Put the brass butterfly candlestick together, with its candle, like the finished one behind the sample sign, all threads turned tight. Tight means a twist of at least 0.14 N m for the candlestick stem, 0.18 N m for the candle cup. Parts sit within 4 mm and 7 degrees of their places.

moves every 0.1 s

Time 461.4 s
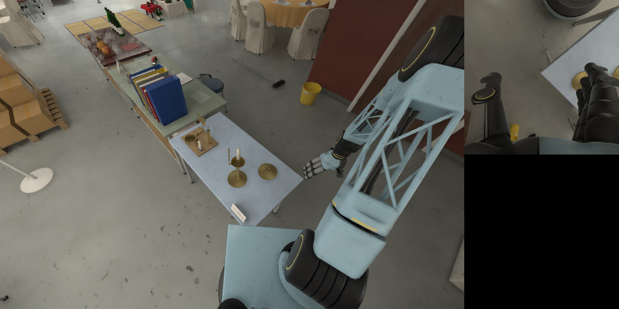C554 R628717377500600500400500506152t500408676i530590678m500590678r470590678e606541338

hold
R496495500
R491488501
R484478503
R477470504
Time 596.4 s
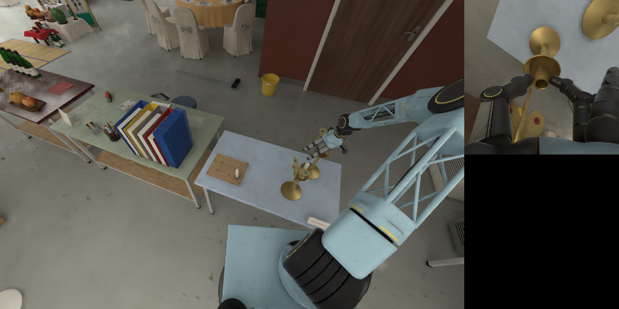C554 R644718421499599517407506464031t500471676i530621661m500526678r470617663e638564332

R500500500500455492500t500509497i500502498m500486496r500505495
R500501500500465494500t500501500i500503497m500500501r500507494
R500500500500483498500m500501501
Rt500508498i500502498m500487496r500504497
Rt500519493i500498501m500470487r500497502
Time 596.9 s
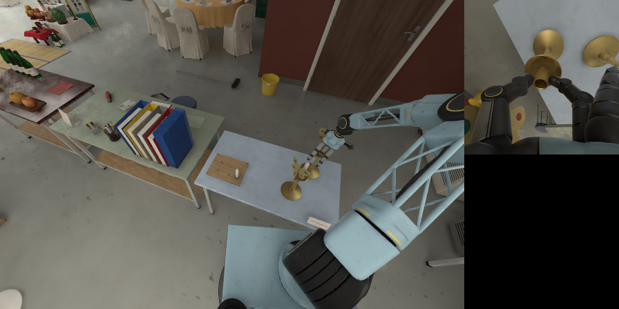C554 R644718421499599517430511430024t500475675i530620662m500522677r470623659e645567328

Rt500523491i500495504m500466484r500491507
R500500500501510502500t500518493i500493505m500473488
R500499500500528504500t500516494i500495504m500476490r500492506
R500499500500541507500t500514496i500497502m500478492r500492505
R500499501500546508500t500513496m500480493r500492505
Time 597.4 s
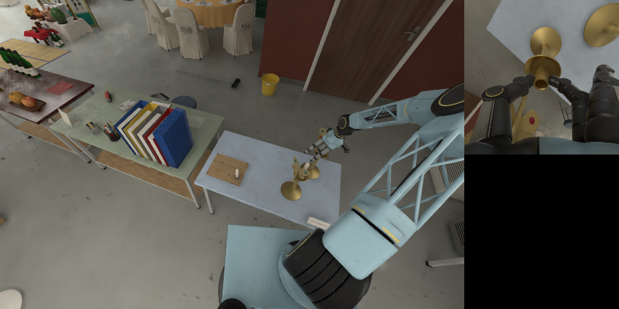C554 R644718421499598518406505467022t500476675i530608671m500522677r470610668e641565330

R500499500500546508500t500511496i500500499m500482493r500492505
R500500500499546508500t500509497i500501499m500483494r500492505
R499499500499546508500t500504499i500502499m500491497r500498501
R499499500500545508500t500499501i500503498m500499500r500504497
Rt500499500m500500499
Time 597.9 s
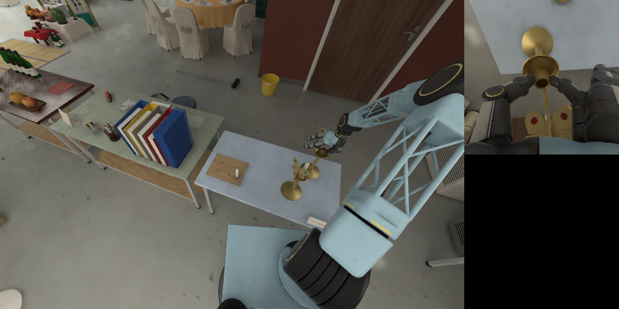C554 R644718421499598518413491548024t500476675i530604673m500523678r470606670e630560337

R499500500500489498500t500499500
R500501500500463493500t500499500m500501500
R500501500500454492500
R500500500500453492500t500498499m500503500
R500500500500454492500
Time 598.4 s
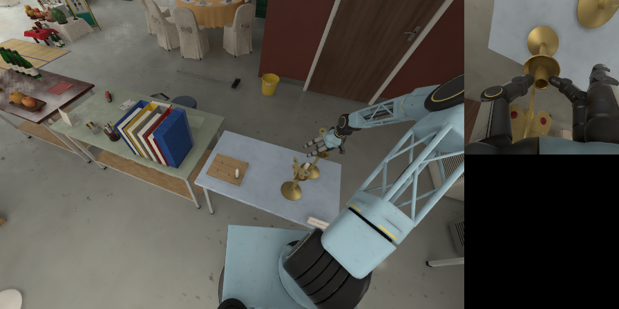C554 R644718421499599517402503480029t500473675i530603673m500525678r470609668e637563333

R500500500500454492500t500501500i500521484m500497499r500516489
R500500500500454492500t500508499i500519486m500485496r500512492
R500501499500475496500t500517495i500513490m500472489r500503498
R500500500501512502500t500525490i500501499m500462481
R500500500500537507500t500522491i500494504m500467484r500494505
